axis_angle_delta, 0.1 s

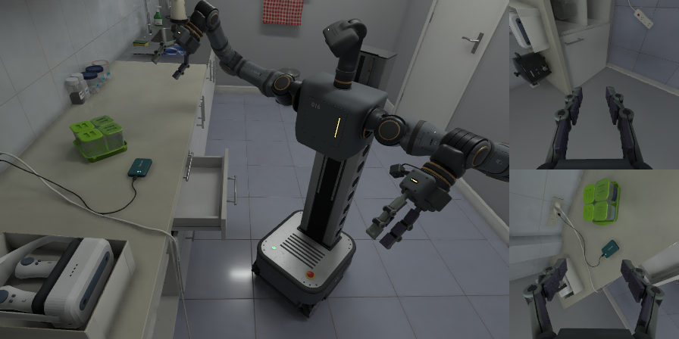R 447 -465 1169, 68 -18 -71, -72 3 -69, 88. L 519 377 1071, 65 -19 -73, -56 52 -64, 40. Camera 1022 441 1537, -61 -51 -60, -67 74 6

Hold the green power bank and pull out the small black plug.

right position: 1.5 0.0 -1.3; rotation: 0.82 -0.09 -0.56 18.8
left position: 1.9 0.8 0.3; rotation: -0.82 -0.08 0.57 14.0
